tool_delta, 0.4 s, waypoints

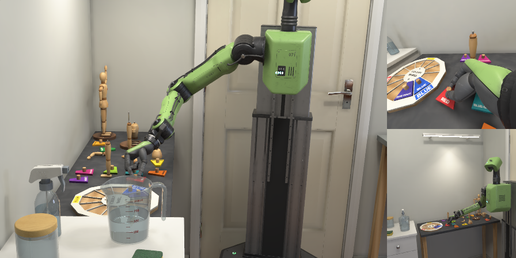R -199 619 1638, 6 72 -69, -100 0 -9, 2, tips 15 33 124, 16 56 125, 7 43 72, -10 40 63. Base. Camera 651, 1 26 97, 100 -2 0

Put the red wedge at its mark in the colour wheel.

R549499453495501500498t502514496i502488496m500500496r500500495 B500500500
